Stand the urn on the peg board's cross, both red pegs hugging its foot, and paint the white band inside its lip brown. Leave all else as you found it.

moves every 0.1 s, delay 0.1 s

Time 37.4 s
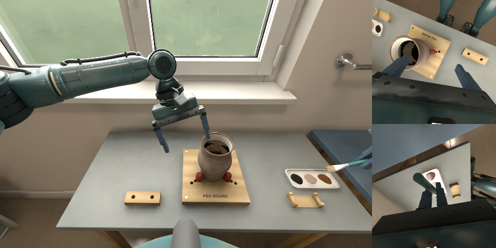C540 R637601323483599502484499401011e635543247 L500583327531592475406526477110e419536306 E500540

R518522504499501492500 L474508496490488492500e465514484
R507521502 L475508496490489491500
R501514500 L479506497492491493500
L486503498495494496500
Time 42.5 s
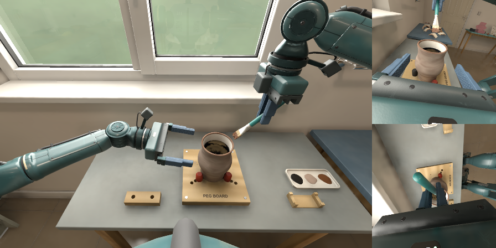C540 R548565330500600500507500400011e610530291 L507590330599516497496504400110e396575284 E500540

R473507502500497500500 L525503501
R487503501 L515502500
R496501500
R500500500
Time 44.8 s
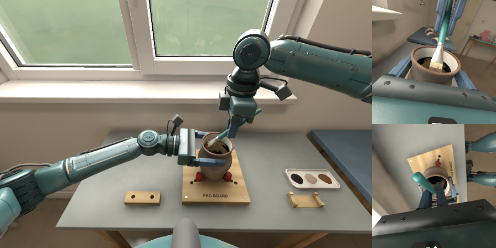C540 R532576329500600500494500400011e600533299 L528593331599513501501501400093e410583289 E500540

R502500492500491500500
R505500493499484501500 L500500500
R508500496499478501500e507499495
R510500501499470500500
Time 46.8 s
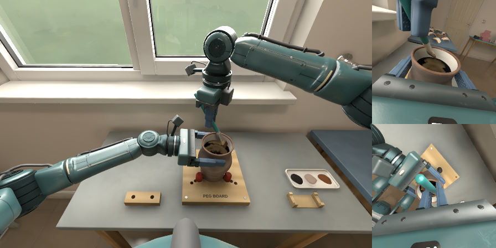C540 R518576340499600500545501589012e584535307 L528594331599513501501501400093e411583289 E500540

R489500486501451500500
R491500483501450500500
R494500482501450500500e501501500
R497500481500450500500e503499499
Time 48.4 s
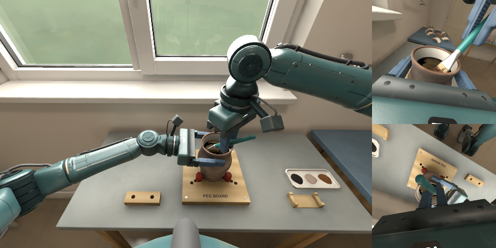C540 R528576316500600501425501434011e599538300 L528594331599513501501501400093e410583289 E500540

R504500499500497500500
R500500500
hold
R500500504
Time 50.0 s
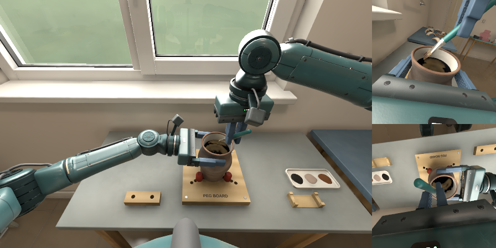C540 R531575320499600501400499498012e601536299 L528594331599513501501501400093e410583289 E500540

R481501494499551499500
R480501498499551499500
R480501502499551499500
R481500506500550499500e482491508
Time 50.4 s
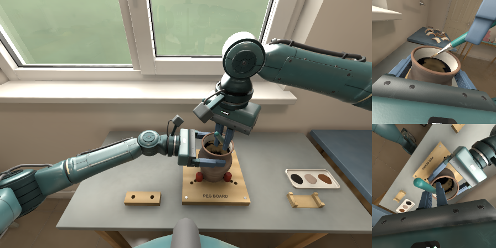C540 R524575318499600501418499557012e595534302 L528594331599513501501501400093e411583289 E500540

R483500509499550499500e482489507
R485500512499550500500
R487501515499551500500
R490501517500550500500
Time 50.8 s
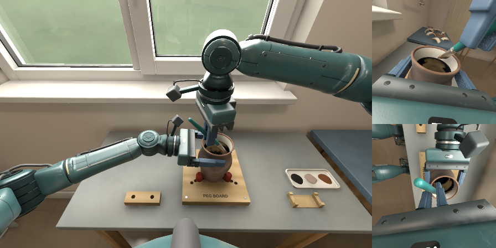C540 R515575322500600501485499599011e588531305 L528594331599513501500501400093e411583289 E500540

R493500518500550500500
R496500519500550500500
R500500520500550500500e494494501
R504500520499549500500e497494500
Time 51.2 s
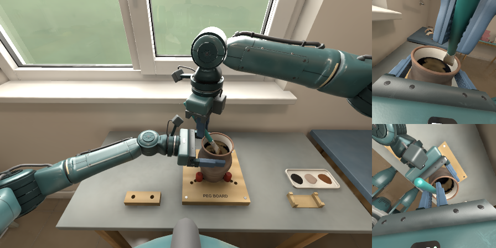C540 R512575330500600501554499584011e583530307 L528594331599513500500501400093e410583289 E500540

R508500519500549501500e501496499
R510501517500549501500e503499499
R513500515501550500500e507498497
R516500512500550500500e509496496
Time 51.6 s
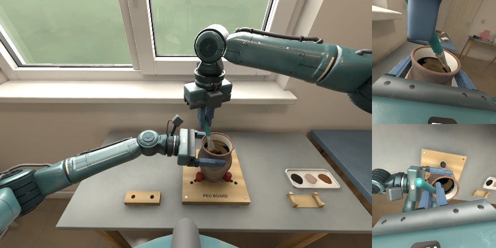C540 R515575337500600501593500536011e583528307 L528594331599513501501500400093e410583289 E500540

R518499509500550501500
R520500506500549501500
R520500502501550501500
R520500498501549500500
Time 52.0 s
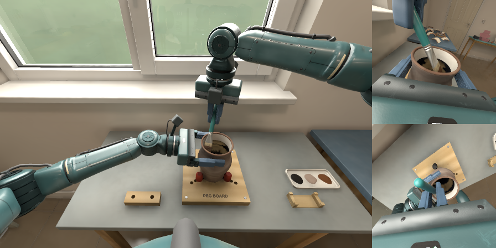C540 R523575342500600500590500457011e587527305 L527594331599513501501500400093e410583289 E500540

R519500495500549500500e518495490
R519500493500550501500e519494489
R519499489501550501500e520495488
R518499488501548500500e521498487
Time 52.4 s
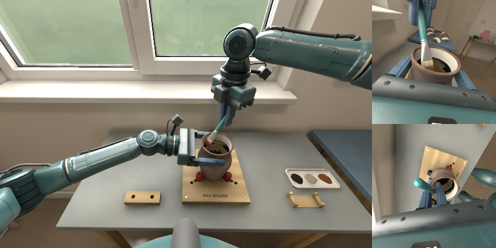C540 R531575341501600500549499413011e595526301 L527593331599513501501500400093e410583289 E500540

R516500487501536500500e518498488
R514500489501523500500
R509500493
R503500497500503500500
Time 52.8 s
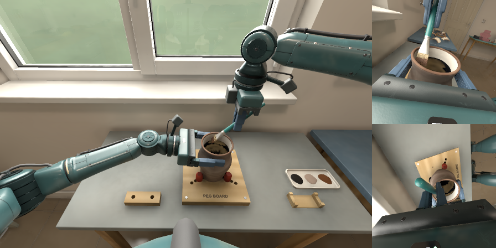C540 R538575335500600501489501401011e603525296 L528594331599513501501501400093e410583289 E500540

R500500499
hold
R497499497
R483498488
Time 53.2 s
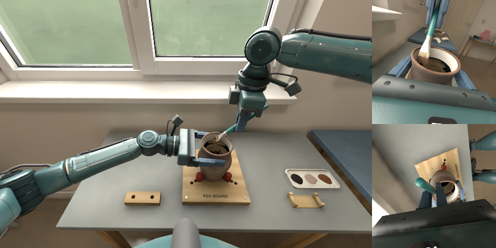C540 R539575335500600501486501401011e603525295 L528594331599513501501501400093e410583289 E500540

R471498479499499500500
R478499479499496499500
R495499486500492500500
R505500492500485501500
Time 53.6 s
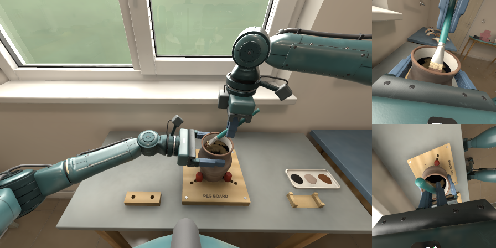C540 R531575329500600500488500401011e600524298 L528594331599512501501501400093e411583289 E500540

R509500496499477501500
R510500502499470500500
R511500507499464500500e505503497
R509501512499457500500e501504500
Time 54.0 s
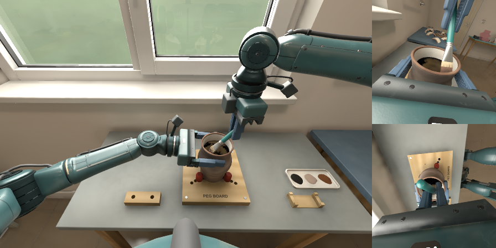C540 R534574327500600501519501402011e603526296 L528594331599513501501501400093e410583289 E500540

R507501517499451500500e499505502
R502501520499448500500e492506507
R498500521499448499500e488504509
R492501519500449499500e484503511
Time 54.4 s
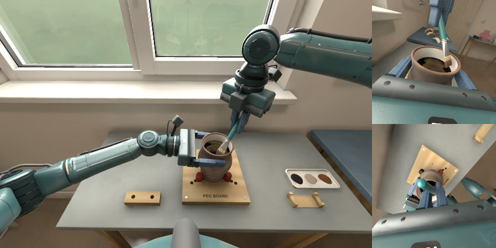C540 R536574334499600501576502435011e602527297 L528594331599513501501501400093e410583289 E500540

R488501517500449499500
R485501515500449499500
R483501512500448499500
R481501508501447498500e480501510
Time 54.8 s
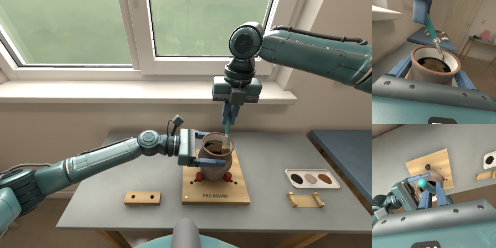C540 R531574341498600500600502501011e595529301 L528594331599513501501500400093e411583289 E500540

R480500505501448499500e480499509
R479500502501449499500e479499509
R479501501501451499500e480500508
R479501499501462499500
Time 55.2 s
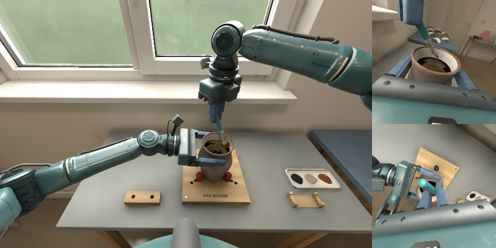C540 R522574343498600500573501568012e587529305 L528594331599513501501500400093e411583289 E500540

R483501498501478499500
R490500498501490499500
hold
hold
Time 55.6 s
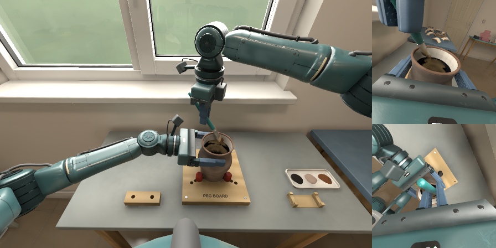C540 R515574342500600500542500591011e581529307 L528594331599513501501501400093e410583289 E500540

R500500501500500500500
hold
hold
R507500481
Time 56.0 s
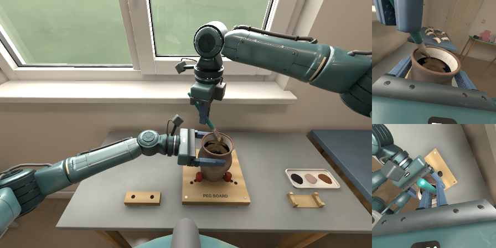C540 R515574342500600500542500591011e581529307 L528594331599513501501501400093e410583289 E500540

R512499464
R508499469500504500500
R498499485499509500500
R491500496499515500500
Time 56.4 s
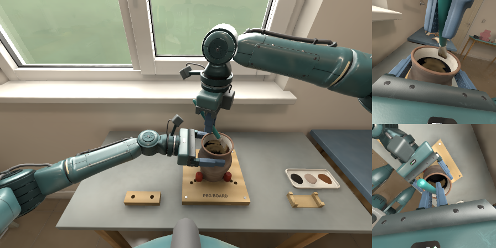C540 R517574332500600501545499589011e587530305 L528594331599513501501501400093e410583289 E500540

R491500501499521500500
R492500507499529500500
R495500512500536500500e492495502
R500501515500542500500e494493501
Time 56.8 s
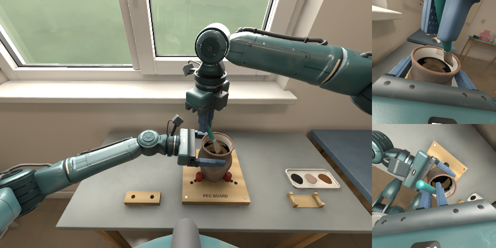C540 R514574333500600500573500569011e584529306 L528594331599513501501501400093e410583289 E500540

R505500518500547500500
R509500518500549501500
R513500516500550501500
R517500512501550501500
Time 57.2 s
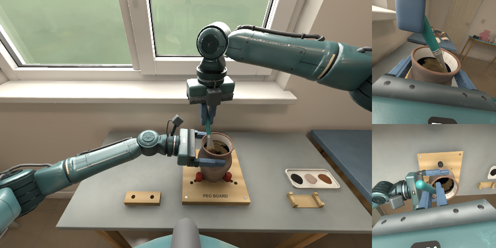C540 R516574340501600500599499517011e583527306 L528594331599513501501500400093e410583289 E500540

R520499508501550501500e514495494
R521499504501549501500
R521500500500550501500
R521500496501550501500
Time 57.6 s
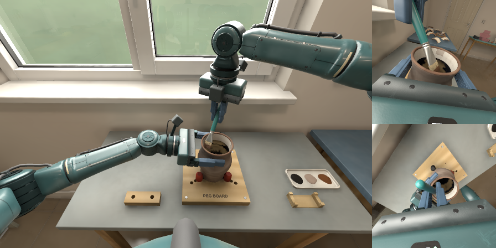C540 R526574343501600500581499441011e588526304 L527594331599513501501500400093e410583289 E500540

R521500493501550500500e520496489
R520499490501550500500e521494487
R519499489501548500500e520495487
R517499488501536501500
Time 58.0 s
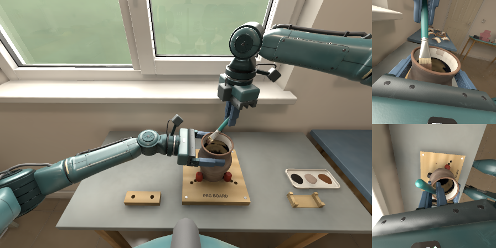C540 R534574339501600499522499403011e596525300 L527594331599513501501501400093e410583289 E500540

R515500490501522500500
R509500493500510500500
R504500497500503500500
hold
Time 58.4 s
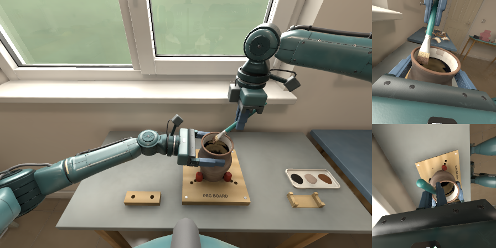C540 R539574335500600500494500400011e602524296 L527594331599513501501501400093e410583289 E500540

hold
R502485494500500500500
R506470487
R516463483500501501500
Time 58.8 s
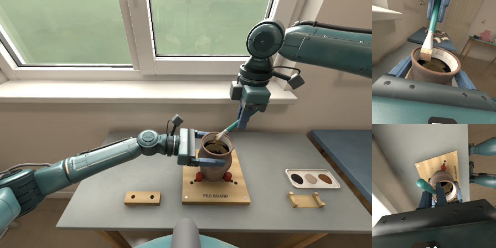C540 R540570334500600500494500400011e603524295 L528594331599513501501501400093e410583289 E500540

R527466483500502502500
R540477488500502502500
R549489493500502501500e530504470
R554498497500502501500e530508468
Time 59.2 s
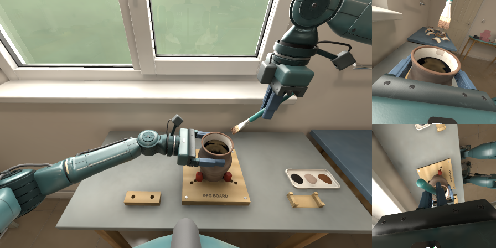C540 R553558328497600501491501400011e612521287 L528594331599513501501501400093e410583289 E500540

R554503497500502502500e528513468
R553508497e525514468
R552512498500502501500
R551517498
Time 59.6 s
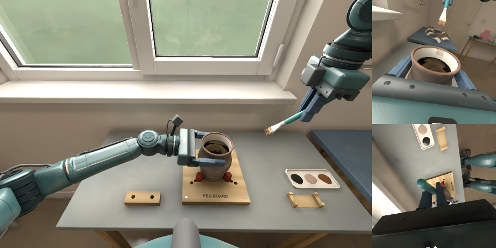C540 R573560327495600501489501401011e624526273 L527594331599513501501501400093e410583289 E500540

R550522498500501501500
R549525498500501501500
R547527498
R546528498500501500500
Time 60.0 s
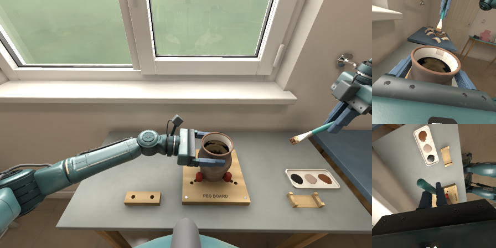C540 R597570326493600501487500401011e631533261 L527594331599513501501501400093e410583289 E500540

R547528498
R547527498501501501500
R547528498
R547527499500501500500
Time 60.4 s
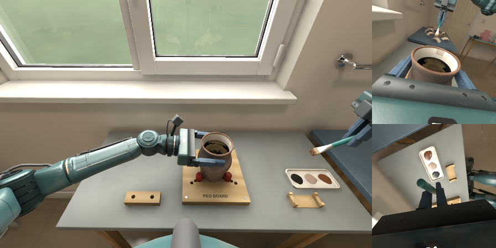C540 R617582325492600502486500401011e634538252 L527594331599513501501501400093e410583289 E500540

R547527499500501500500
R547528498
R545528498501501500500
R537528499
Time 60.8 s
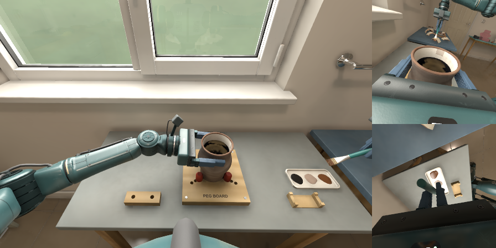C540 R637594325491600501485500401011e635540249 L527594331599513501501501400093e410583289 E500540

R526529499500501500500
R514528499
R506525499e500501503
R501514500e501499502
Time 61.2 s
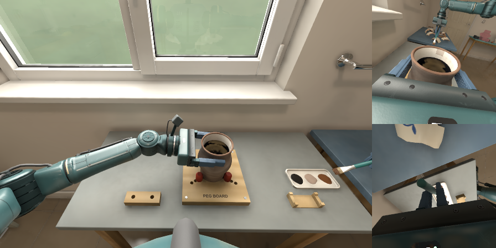C540 R646604324491600501483500401011e635542251 L527594331599513501501501400093e410583289 E500540

R500505500e501499501
Re501500500
hold
hold
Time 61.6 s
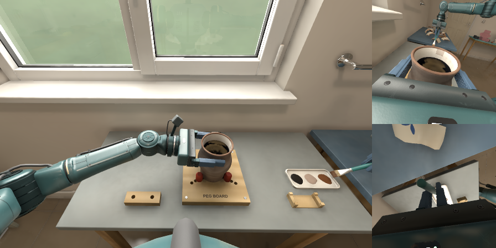C540 R647608324491600502483500401011e635542251 L528594331599513501501501400093e410583289 E500540

hold
R498501500
R496503500
R496504500
R497505499
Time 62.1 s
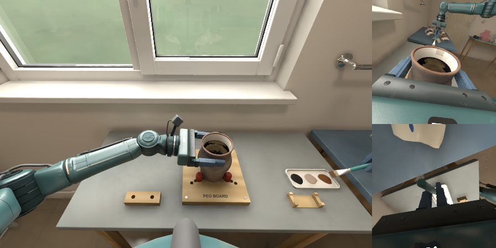C540 R646609325491600502483500401011e635542251 L528594331599513501501501400093e410583289 E500540

R498505499
R499505500
R500505500
R500505500
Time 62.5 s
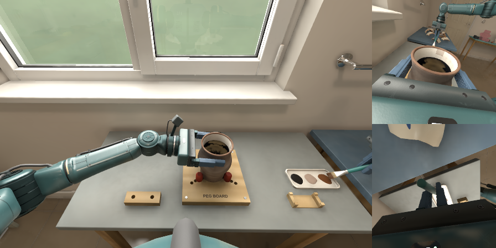C540 R645611324491600502483500401011e635542251 L528594331599513501501501400093e410583289 E500540

R500505500
R500505500
R501504500
R501503500
